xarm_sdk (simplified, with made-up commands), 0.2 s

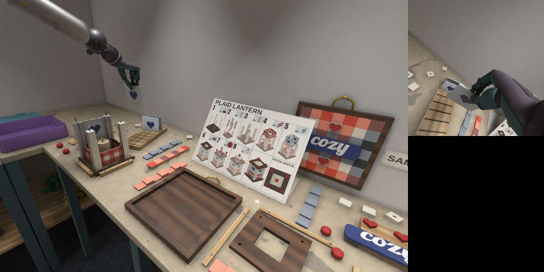R 668 220 294, 18 0 -98, 95 25 18, 0, tips 15 41 124, 24 54 125, 7 54 125, -10 42 56, -22 42 51. Base. Camera 239 -646 466, 67 62 -41, 69 -72 4
arm.set_servo_cartesian([668.0, 220.4, 294.2, 169.9, 2.4, 104.0])
arm.set_gripper_position(0)
arm.move_thumb(15.3, 41.1, 124.2)
arm.move_index(24.1, 54.3, 125.2)
arm.move_middle(6.7, 54.4, 125.2)
arm.move_ring(-10.0, 41.9, 56.0)
arm.move_little(-22.0, 42.1, 50.9)
base.move(0.0, 0.0, 0.0)

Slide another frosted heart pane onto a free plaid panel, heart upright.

arm.set_servo_cartesian([595.0, 185.0, 305.4, 171.5, 3.5, 98.6])
arm.set_gripper_position(3)
arm.move_thumb(17.9, 60.8, 115.8)
arm.move_index(21.6, 44.5, 121.3)
arm.move_middle(5.9, 44.6, 120.3)
arm.move_ring(-10.5, 41.3, 56.7)
arm.move_little(-21.7, 42.1, 50.7)
base.move(0.0, 0.1, 0.0)
